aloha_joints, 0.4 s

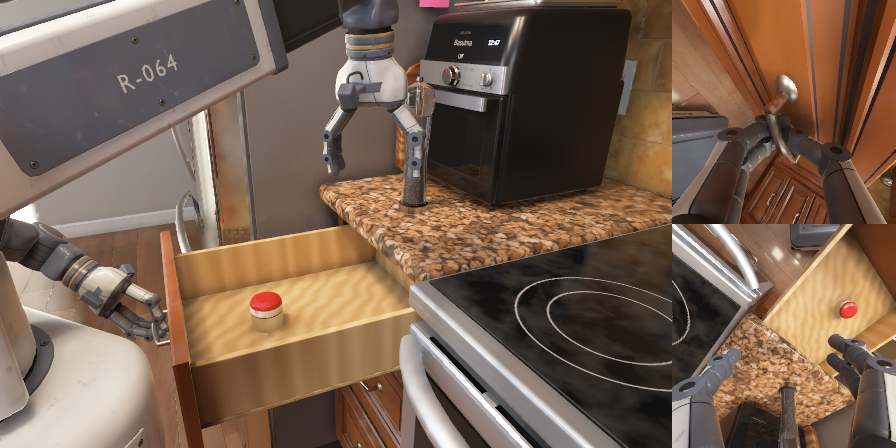R joints 16 107 76 2 -99 -106, 539 -304 355, 12 -1 -99, 0 100 -1, 97, tips 0 -58 146, 12 56 147, -12 56 147. L joints 12 54 8 60 -67 61, 438 51 56, 21 -77 -60, 16 -58 80, 0, tips 0 2 144, 12 -2 144, -12 -3 145. Torso joints 658. Camera -44 -498 527, 84 37 -39, 39 -92 -1
[0.204, 0.934, 0.008, 1.056, -1.168, 1.065, 0.00, 0.000, 0.002, 0.144, 0.012, -0.002, 0.144, -0.012, -0.003, 0.145, 0.281, 1.859, 0.076, 0.028, -1.736, -1.844, 0.77, 0.000, -0.058, 0.146, 0.012, 0.056, 0.147, -0.012, 0.056, 0.147, 0.658]

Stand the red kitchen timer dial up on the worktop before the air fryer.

[0.201, 0.933, 0.010, 1.060, -1.171, 1.060, 0.00, 0.000, -0.019, 0.131, 0.012, 0.012, 0.137, -0.012, 0.013, 0.136, 0.116, 1.729, 0.030, 0.023, -1.502, -1.684, 0.63, 0.000, -0.051, 0.146, 0.012, 0.050, 0.147, -0.012, 0.050, 0.147, 0.658]
